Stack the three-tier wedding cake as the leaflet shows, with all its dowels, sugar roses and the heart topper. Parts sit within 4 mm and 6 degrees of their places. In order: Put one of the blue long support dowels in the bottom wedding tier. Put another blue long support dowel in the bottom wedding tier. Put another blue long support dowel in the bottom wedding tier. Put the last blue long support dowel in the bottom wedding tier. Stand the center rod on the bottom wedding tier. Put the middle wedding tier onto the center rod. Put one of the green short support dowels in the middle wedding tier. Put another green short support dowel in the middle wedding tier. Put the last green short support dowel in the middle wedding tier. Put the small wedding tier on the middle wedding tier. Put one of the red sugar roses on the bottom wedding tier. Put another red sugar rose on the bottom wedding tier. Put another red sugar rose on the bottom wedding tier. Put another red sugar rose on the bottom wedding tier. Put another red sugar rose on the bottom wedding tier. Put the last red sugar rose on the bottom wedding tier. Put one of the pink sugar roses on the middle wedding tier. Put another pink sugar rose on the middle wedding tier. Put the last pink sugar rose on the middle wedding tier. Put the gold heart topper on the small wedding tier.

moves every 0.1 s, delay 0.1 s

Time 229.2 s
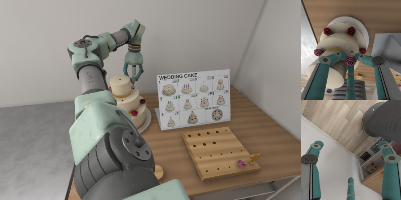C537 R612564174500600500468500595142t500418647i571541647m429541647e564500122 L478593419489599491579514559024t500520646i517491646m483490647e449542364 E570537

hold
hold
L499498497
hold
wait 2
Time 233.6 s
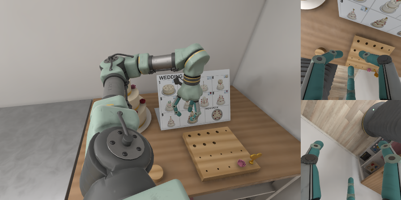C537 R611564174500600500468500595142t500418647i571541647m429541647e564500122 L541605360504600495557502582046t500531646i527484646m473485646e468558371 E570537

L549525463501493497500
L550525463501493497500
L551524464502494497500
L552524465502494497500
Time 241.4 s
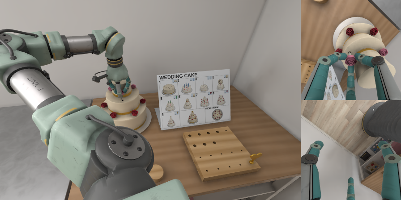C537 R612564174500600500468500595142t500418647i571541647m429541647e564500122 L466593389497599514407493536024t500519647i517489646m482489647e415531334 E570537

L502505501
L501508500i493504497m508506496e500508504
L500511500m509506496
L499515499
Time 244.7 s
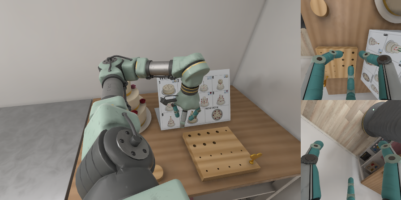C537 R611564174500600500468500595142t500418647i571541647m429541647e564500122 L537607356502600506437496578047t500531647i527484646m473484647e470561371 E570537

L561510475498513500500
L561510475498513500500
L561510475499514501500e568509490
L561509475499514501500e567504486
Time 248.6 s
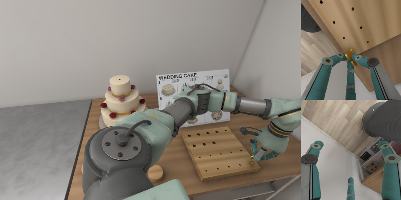C537 R611564174500600500468500595142t500418647i571541647m429541647e563500122 L606631328500600500485500599007t500511648i512493647m492494648e539577351 E570537

Li494504499
L499493500i494504499
L498483500t500498499i498502498m501502499
L498474500t500494498i495503497m506504497
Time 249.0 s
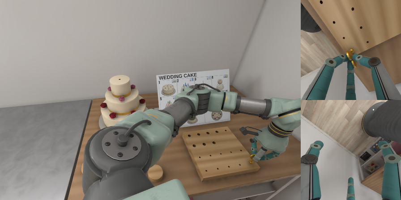C537 R611564174500600500468500595142t500418647i571541647m429541647e563500122 L606631328500600500485500599005t500513647i507495647m491494647e539577351 E570537

L497468500t500491496i493505495m509506495
L492470502t500490495i491506494m510506494
L482477506i491507494
L468485512m508506495
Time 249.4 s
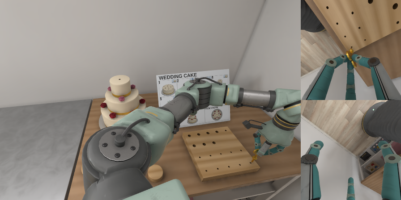C537 R611564174500600500468500595142t500418647i571541647m429541647e563500122 L604620328500600500485500599002t500511646i506496646m493495645e538570354 E570537

L454490517
L444492521
L438492523
L437490524
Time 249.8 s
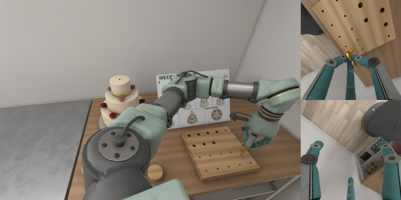C537 R611564174500600500468500595142t500418647i571541647m429541647e563500122 L589617334500600500485500599001t500511646i506496646m493495645e522568364 E570537

L438487523501500501500
L439485523
L439483523i492508494m507507495
L440480524
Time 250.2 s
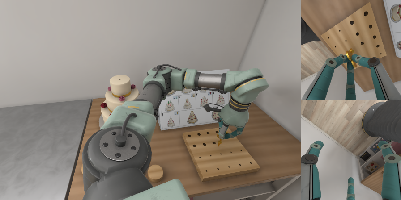C537 R611564174500600500468500595142t500418647i571541647m429541647e563500122 L570613342500600501485499599001t500511646i506496646m493495645e506566369 E570537

L440478524
L442476524
L443475524501500500500
L444473524
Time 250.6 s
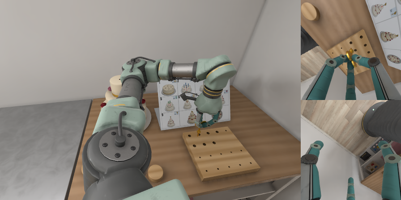C537 R611564174500600500468500595142t500418647i571541647m429541647e564500122 L550606351500600501485499599001t500511646i506496646m493495645e484560373 E570537

L444472525
L445470525i493508495
L445470525501501501500
L446469525
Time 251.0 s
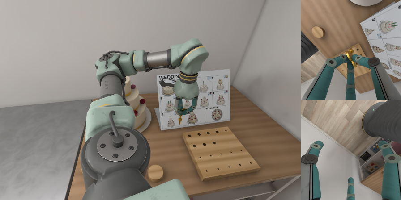C537 R611564174500600500468500595142t500418647i571541647m429541647e564500122 L530597361501600502485498599001t500511646i506496646m493495645e463555370 E570537

L447468526
L448467527501500500500m506507496
L449467527e462481479
L449466528502500500500e464471476
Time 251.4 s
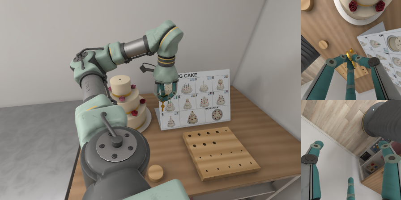C537 R611564174500600500468500595142t500418647i571541647m429541647e564500122 L512586371500600503486497599001t500511646i506496646m493496645e446551364 E570537

L450465529e468466475
L451465530
L451465530
L451467531502500501500
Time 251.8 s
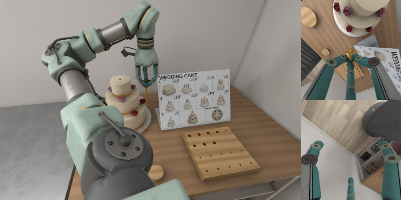C537 R612564174500600500468500595142t500418647i571541647m429541647e564500122 L495574382501600504486496599001t500511646i506496646m493496645e433541356 E570537

L451468533
L452470534i494508495
L453473536502500500500e498477489
L457480534
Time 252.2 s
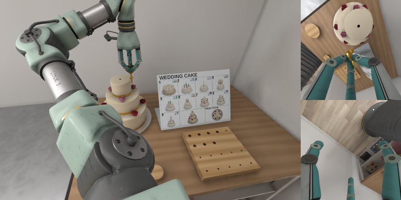C537 R612564174500600500468500595142t500418647i571541647m429541647e564500122 L478563394500600505486495599001t500511646i506496646m493496645e428530348 E570537

L464490529
L474502521
L485512512
L493515506
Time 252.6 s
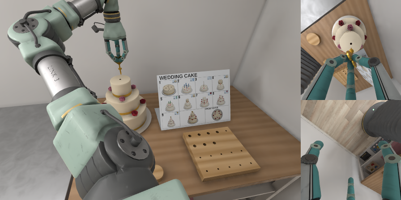C537 R612564174500600500468500595142t500418647i571541647m429541647e565500122 L465559405500600506486494599001t500511646i506496646m493496645e429525347 E570537

L497510501501500500500t500490495i494508495m505507496
hold
L499499498
hold
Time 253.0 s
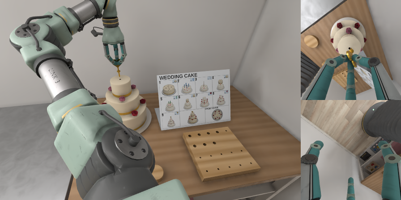C537 R612564174500600500468500595142t500418647i571541647m429541647e565500122 L464564407500600507486493599001t500511646i506496646m493496645e428528347 E570537

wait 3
L500498498
L500498497
hold
hold
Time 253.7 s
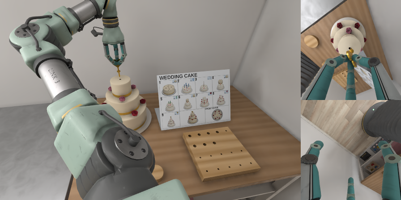C537 R612564174500600500468500595142t500418647i571541647m429541647e564500122 L464564407500600507486493599001t500511646i506496646m493496645e428528347 E570537

hold
hold
L500499496i495508496m504508497
L500499494
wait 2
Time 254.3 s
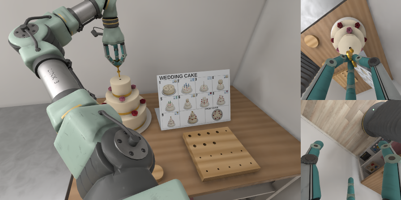C537 R612564174500600500468500595142t500418647i571541647m429541647e564500122 L464564406500600507486493599002t500512646i506497646m493496646e427528347 E570537

hold
L500498498
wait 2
L500499500498499499500
L501501501497499498500
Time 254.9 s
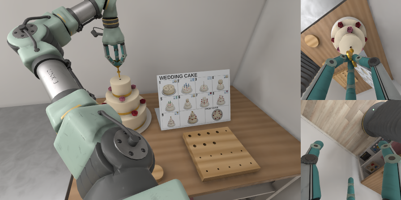C537 R612564174500600500468500595142t500418647i571541647m429541647e564500122 L464564405500600507486493599002t500512646i506497646m493496646e427528346 E570537

L501503501497499498500
L500506500498499499500
L500509499
L500513499
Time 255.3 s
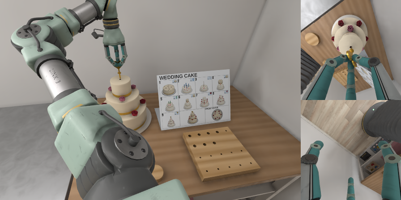C537 R612564174500600500468500595142t500418647i571541647m429541647e564500122 L465565406502600503485497599002t500512646i506497646m493496646e428529347 E570537

L499517498
L499518498e496518503
L499513499e498513503
hold
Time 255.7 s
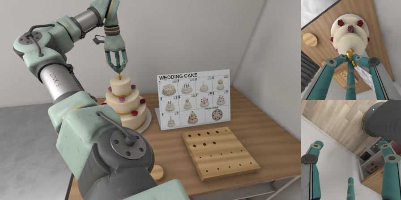C537 R612564174500600500468500595142t500418647i571541647m429541647e564500122 L465572406502600503484497599002t500512646i506497646m493496646e427533348 E570537

hold
hold
Lt500492496i496506497m503506497
L499497498t500497499i499502499m501502499
Lt500501500i501500500m499500500
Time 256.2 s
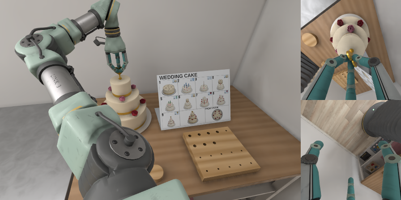C537 R612564174500600500468500595142t500418647i571541647m429541647e564500122 L465573406502600503484497599002t500512646i506497646m493496646e426534348 E570537

L499496498t500502500i502499500m498499500
L499488498t500503500i503498500m497499500
L499478498t500504500i504498500m496498500
L497471497t500511499i513493500m488493500
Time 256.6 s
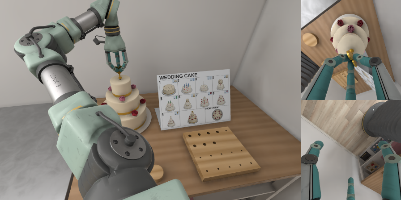C537 R612564174500600500468500595142t500418647i571541647m429541647e564500122 L465570406502600503485497599008t500515647i509495646m491495646e427534348 E570537

L494471495500499500500t500518499i519489500m482489500
L483478492500498500500t500524500i523486500m477487501
L470486488500497500500t500526500i524486500m475486500
L455493483500495500500t500521500i521488500m479488500e477497475
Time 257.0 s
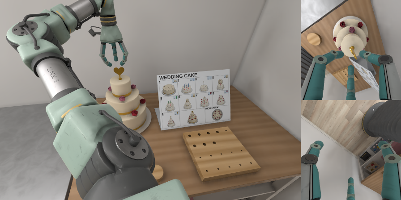C537 R612564174500600500468500595142t500418647i571541647m429541647e564500122 L461562405502600503483497599053t500537647i529483647m471484647e427527346 E570537

L444495479500494500500t500512500e473499470
L439495477500493500500e473499468
L440493477500493500500t500501500
L449493480500493500500
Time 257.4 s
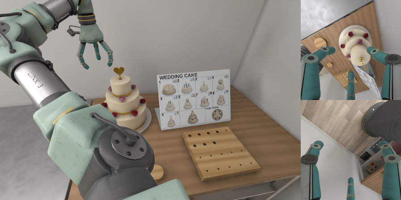C537 R612564174500600500468500595142t500418647i571541647m429541647e565500122 L440560398502600503475497597089t500553647i546474647m454474646e417525334 E570537

L460495483500495500500
L476497490
L488498495
hold
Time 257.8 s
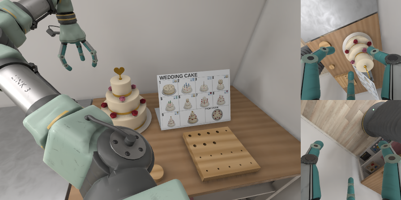C537 R612564174500600500468500595142t500418647i571541647m429541647e565500123 L429559394502600503470497596090t500553647i546474647m454474646e413524328 E570537

hold
hold
hold
hold
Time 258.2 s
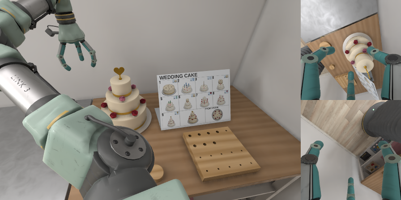C537 R612564174500600500468500595142t500418647i571541647m429541647e565500122 L429559394501600503471497596090t500553647i546474647m454474646e413524328 E570537

hold
hold
hold
hold
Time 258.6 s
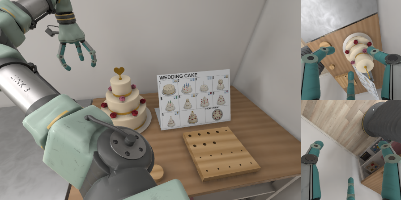C537 R612564174500600500468500595142t500418647i571541647m429541647e565500122 L429559394501600503471497596090t500553647i546474647m454474646e413524328 E570537

done
